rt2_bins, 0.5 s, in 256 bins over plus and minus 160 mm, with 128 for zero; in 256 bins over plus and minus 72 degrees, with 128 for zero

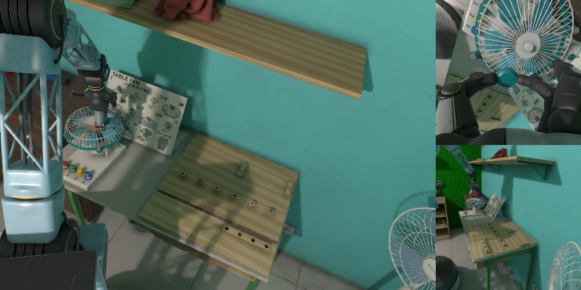R 685 -74 262, 10 -2 -99, 99 -6 10, 35, tips 0 -32 158, 30 95 176, 0 26 160, -30 98 175. Camera -314 -245 1151, 67 -22 -71, -18 -97 14

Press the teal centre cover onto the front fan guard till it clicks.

0 161 165 129 128 128 144 221 128 128 128 128 128 128 128 128 128 128 128 128
